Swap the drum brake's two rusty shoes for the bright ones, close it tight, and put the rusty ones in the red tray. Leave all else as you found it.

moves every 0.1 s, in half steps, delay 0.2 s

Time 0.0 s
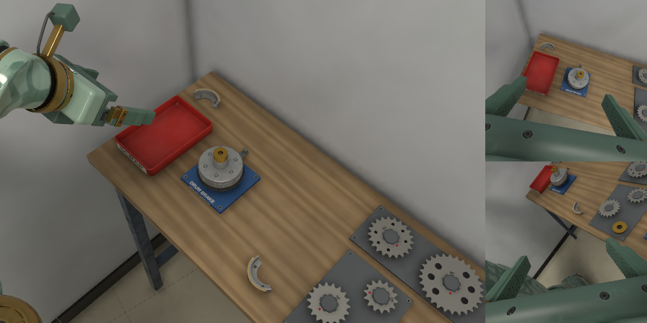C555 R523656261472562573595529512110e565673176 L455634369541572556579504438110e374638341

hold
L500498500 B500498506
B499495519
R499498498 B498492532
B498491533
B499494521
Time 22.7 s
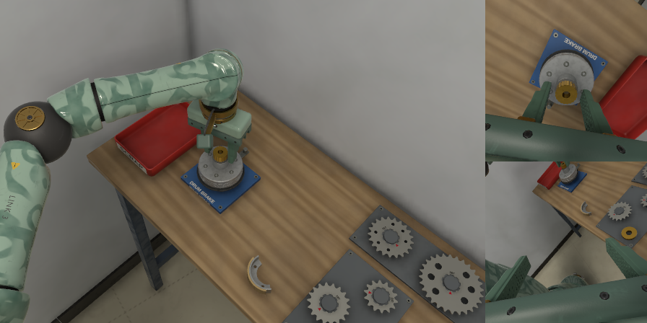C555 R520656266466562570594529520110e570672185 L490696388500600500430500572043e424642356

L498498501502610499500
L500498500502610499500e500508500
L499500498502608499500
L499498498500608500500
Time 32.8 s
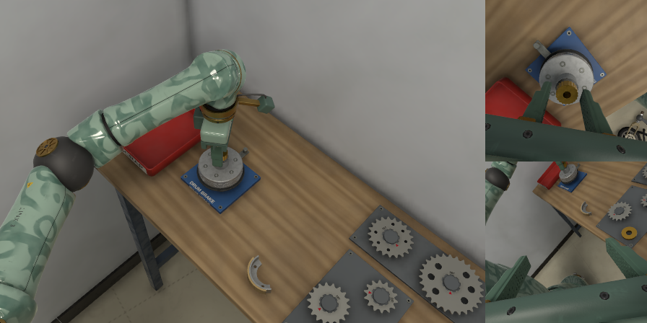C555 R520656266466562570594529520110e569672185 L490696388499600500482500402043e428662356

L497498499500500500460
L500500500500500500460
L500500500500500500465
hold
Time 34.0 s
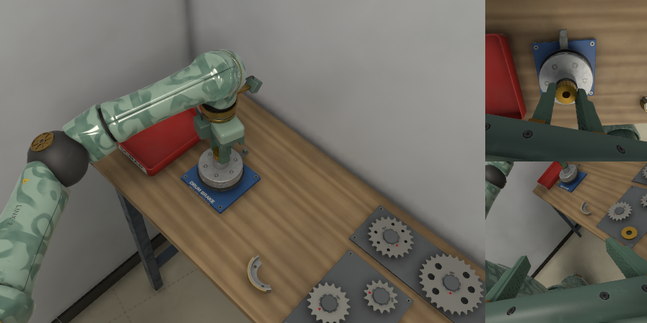C555 R520656265466562570594529520110e569672185 L490696388499600501565501424028e426657357

L499500503500390500500
L499500503500390500500
L499500503500390500500
L499500503500392500500
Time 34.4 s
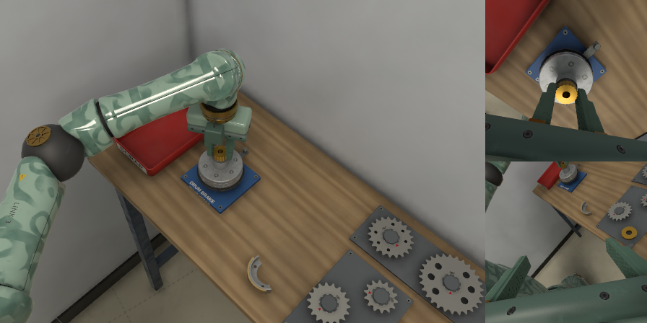C555 R520656265466562570594529520110e569672185 L490696388500600500600500498028e425654357

L498500501498392501500
L498500501498390501500
L498500501499390503500
L498500501499390503500e499476498
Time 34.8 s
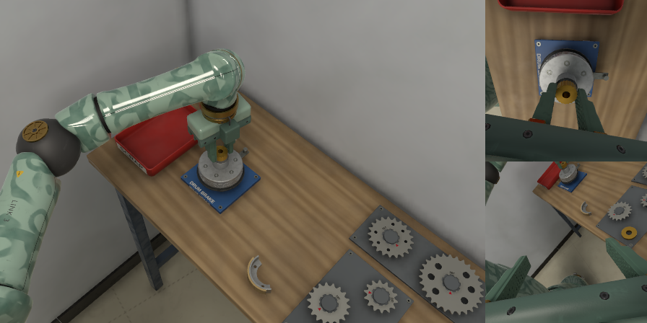C555 R520656265466562570594529520110e569672185 L490696388500600500561500579028e424650357

L498500501498392501500
L498500501498392501500
L498500501498390501500
L498498501496390502500
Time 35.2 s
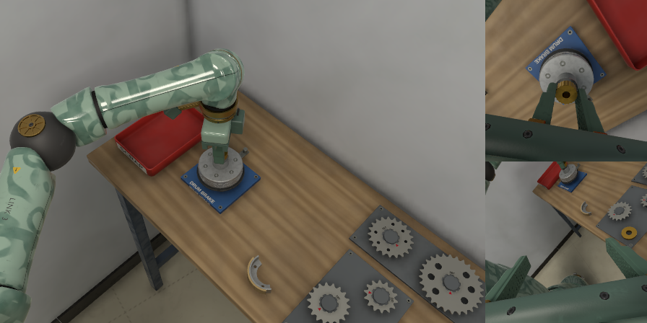C555 R520656265466562570594529520110e570673185 L490696388500600501482499598028e424646357

L497498499496390502500
L497498499498392501500
L499498498498392501500
L499498498498390501500
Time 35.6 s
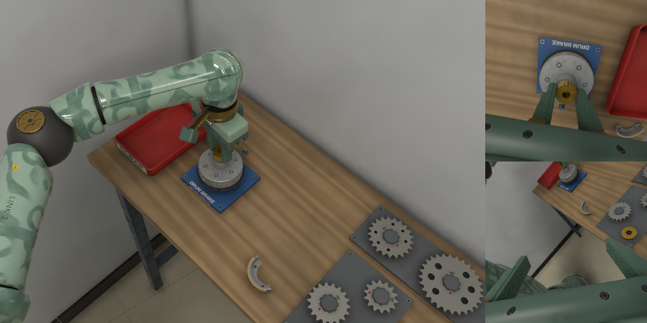C555 R520656266466562570594529520110e570672185 L490696388500600501415499553028e424643356

L499498498498390501500e505476496
L499496498498392501500
L499494498498392501500
L499494498498390501500
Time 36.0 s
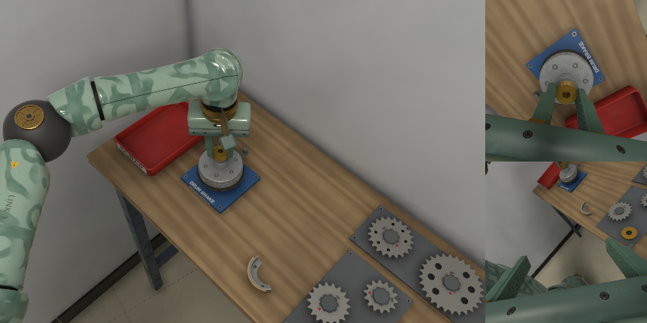C555 R520656266466562570594529520110e569672185 L490696388499600501404500472028e425638355

L499494498498392501500
L501492497498400501500
L502492499500414500500
L502492499500448500500
